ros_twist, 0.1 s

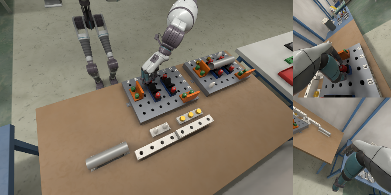R 543 -404 316, 0 0 -100, 100 0 0, 119, tips 21 -14 152, 30 130 154, 6 130 155. L 761 202 95, 15 1 -99, -34 94 -4, 24, tips 21 -28 153, 22 -89 155, 9 -54 92. Base. Camera 1169 -41 674, -45 27 -85, 38 92 9

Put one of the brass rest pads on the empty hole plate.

right_twist: {linear: {x: 0.000, y: 0.000, z: 0.000}, angular: {x: 0.00, y: 0.00, z: 0.00}}
right_gripper: {position: 0.119}
right_thumb: {thumb_x: 0.000, thumb_y: 0.000, thumb_z: 0.000}
right_index: {index_x: 0.000, index_y: 0.000, index_z: 0.000}
right_middle: {middle_x: 0.000, middle_y: 0.000, middle_z: 0.000}
left_twist: {linear: {x: 0.023, y: 0.015, z: 0.104}, angular: {x: 0.00, y: 0.00, z: 0.04}}
left_gripper: {position: 0.024}
left_thumb: {thumb_x: 0.000, thumb_y: 0.000, thumb_z: 0.000}
left_index: {index_x: 0.000, index_y: 0.000, index_z: 0.000}
left_middle: {middle_x: 0.000, middle_y: 0.000, middle_z: 0.000}
cmd_vel: {linear: {x: 0.000, y: 0.000}, angular: {z: 0.00}}
